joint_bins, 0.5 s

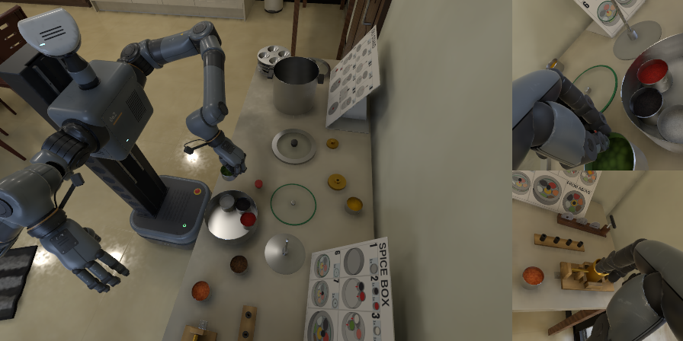R joints -33 75 70 134 78 -103 49, 354 -487 308, 0 0 -100, 83 -55 0, 96, tips 17 -13 122, 29 106 123, 6 107 125, -18 107 121. L joints 101 38 -85 93 -109 64 -112, 537 -100 133, 1 0 -100, -96 28 -1, 0, tips 16 -43 122, 24 -53 125, 6 -52 123, -14 -43 56. Torso joints 561. Base. Camera 753 -559 898, -15 52 -84, 98 21 -5

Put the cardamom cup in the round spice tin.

128 128 128 128 128 128 128 255 128 128 128 128 128 128 128 128 128 128 128 128 137 62 133 73 126 131 130 0 128 128 128 128 128 128 128 128 128 128 128 128 128 128 128 128
